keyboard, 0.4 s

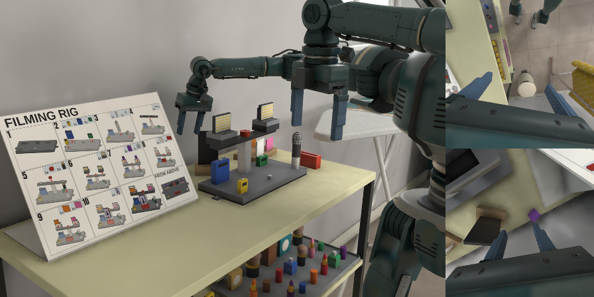R -106 370 1428, -20 98 7, -81 -13 -57, 54. L 181 211 855, 0 100 0, 46 0 -89, 110. Base. Camera 534, 0 29 96, 100 -1 0

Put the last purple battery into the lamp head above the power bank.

R> a37 f21 s4 i4 q16
